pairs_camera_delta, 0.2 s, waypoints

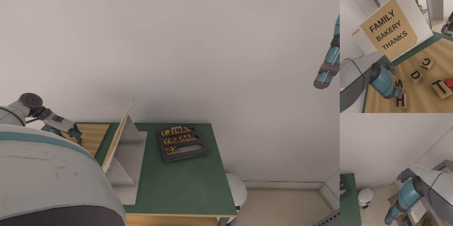R 324 -88 312, 0 80 60, 75 -40 53, 119, tips 21 -14 152, 30 130 154, 6 130 155. L -504 148 808, 4 80 60, -100 4 2, 28, tips 21 -24 154, 22 -92 155, 8 -55 93. Base. Camera 1492, 0 -80 -60

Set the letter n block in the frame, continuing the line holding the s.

R: position x=+0 y=+1 z=-1 thumb thumb_x=+0 thumb_y=+0 thumb_z=+0 middle middle_x=+0 middle_y=+0 middle_z=+0 | L: position x=-1 y=+4 z=+3 rotation rx=+0.0 ry=+0.1 rz=+1.1 grip=-1 thumb thumb_x=+0 thumb_y=+0 thumb_z=+0 index index_x=+0 index_y=+0 index_z=+0 middle middle_x=+0 middle_y=+0 middle_z=+0 | base forward=+0 left=+0 turn_left=+0.0
